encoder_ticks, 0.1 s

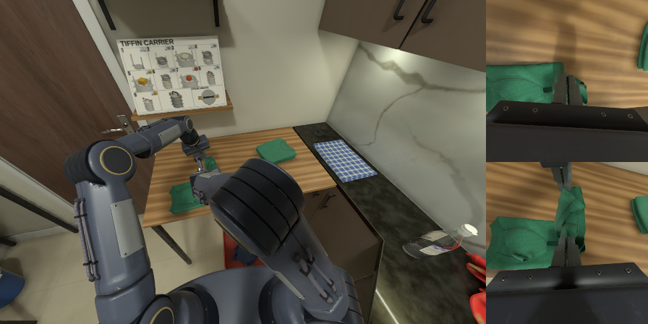R joints -70 52 -36 102 -58 20 75, 516 80 175, 72 2 -70, 25 -94 23, 3. L joints -6 49 6 63 -15 59 23, 644 110 171, 19 -23 -95, 14 -96 26, 2. Torso joints 548. Base. Head -7 46. Camera 54 -8 723, 69 -8 -72, -12 -99 0
1254,2638,1644,3209,1388,2280,2906,3,1981,2607,2113,2766,1879,2714,2312,2,548,0,0,2048,1970,2568

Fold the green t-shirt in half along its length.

1252,2647,1655,3196,1396,2301,2898,0,2001,2598,2122,2781,1890,2701,2297,0,548,0,0,2048,1970,2568
